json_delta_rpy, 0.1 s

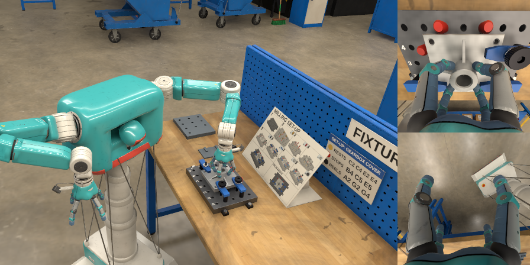R 289 -360 166, -1 0 -100, -17 98 0, 126, tips 0 -73 123, 72 0 123, 0 72 123, -72 0 123. L 455 226 91, 0 0 -100, 94 33 0, 46, tips 0 29 123, 30 0 123, 0 -30 123, -30 0 124. Base. Camera 1128 -865 1079, -51 68 -53, 77 63 6

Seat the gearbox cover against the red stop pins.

{"left": {"position": {"x": 0.2, "y": 0.4, "z": -0.1}, "grip": 0.22, "thumb": {"thumb_x": 0.0, "thumb_y": -6.0, "thumb_z": -3.3}, "index": {"index_x": -8.1, "index_y": 0.0, "index_z": -4.8}, "middle": {"middle_x": 0.0, "middle_y": 8.2, "middle_z": -5.0}, "ring": {"ring_x": 8.5, "ring_y": 0.0, "ring_z": -5.0}}}
